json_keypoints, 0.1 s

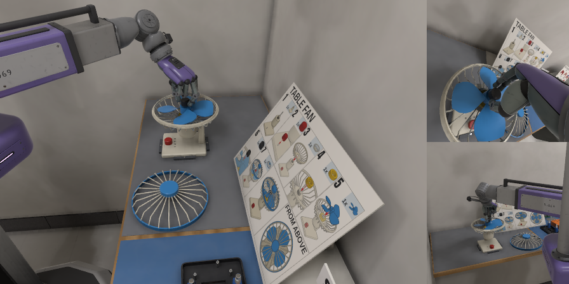R 437 484 179, -1 -1 -100, 98 -19 -1, 28, tips 14 26 122, 24 69 123, 6 68 123, -8 29 65, -17 31 57. Camera 718 -220 596, -21 77 -61, 96 27 1
{"arm": {"points": [438.6, 485.8, 298.9, 413.8, 489.0, 179.1, 460.8, 479.9, 178.7], "thumb": [13.8, 25.7, 121.8], "index": [23.7, 68.8, 123.1], "middle": [6.4, 68.4, 123.5], "ring": [-7.5, 28.7, 64.7], "little": [-16.9, 31.3, 56.9]}}

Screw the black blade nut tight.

{"arm": {"points": [437.0, 483.9, 299.1, 412.8, 476.4, 179.3, 459.9, 490.8, 179.0], "thumb": [14.8, 25.7, 121.8], "index": [23.8, 69.6, 123.1], "middle": [6.4, 70.4, 123.5], "ring": [-8.5, 29.7, 70.7], "little": [-16.9, 30.3, 61.9]}}
